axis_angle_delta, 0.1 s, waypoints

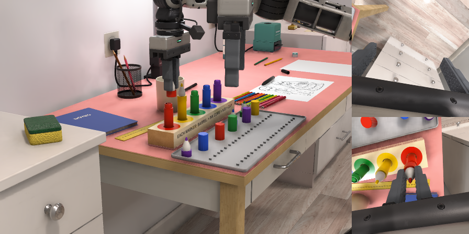R 558 -48 901, 0 0 -100, 33 94 0, 16. L 376 322 1022, 0 0 -100, 0 100 0, 110. Base. Camera 306 1178 1212, 18 -94 -30, -98 -19 -1

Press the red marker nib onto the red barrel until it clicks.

right position: 0.8 -0.2 -0.1; rotation: -0.01 -1.00 0.08 0.8; gripper: 0.9
left position: -0.1 0.0 0.1
base: 0.0 0.0 0.0
